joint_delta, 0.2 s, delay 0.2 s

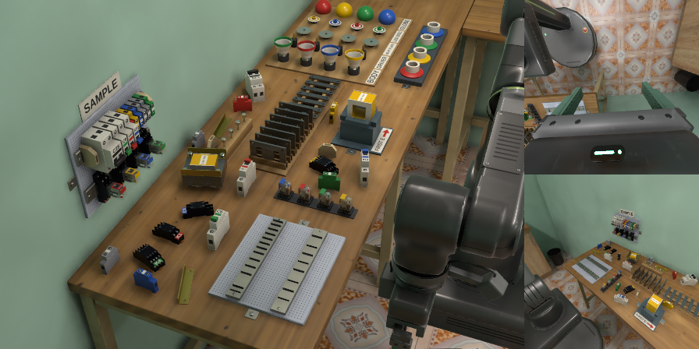R joints -90 20 81 0 80 90, 127 444 311, 0 0 -100, 0 100 0, 110. Torso joints 465. Base. Camera 63 1037 1058, 32 -71 -63, -92 -39 -3

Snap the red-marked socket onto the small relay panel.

R512498507500496503500 B500500500
